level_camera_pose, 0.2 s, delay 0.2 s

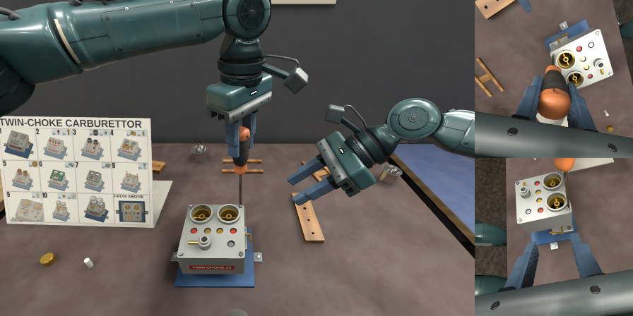R 117 301 299, -72 70 0, 0 -1 100, 43. L 6 223 334, 0 100 0, -64 0 -77, 31. Base. Head 0 37. Camera 520, 0 60 80, 100 0 0
R529575325428570500500499600043 L502556334500600500436500423031 B500500500 E500500

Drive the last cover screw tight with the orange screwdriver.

L502556334501600500526500404000
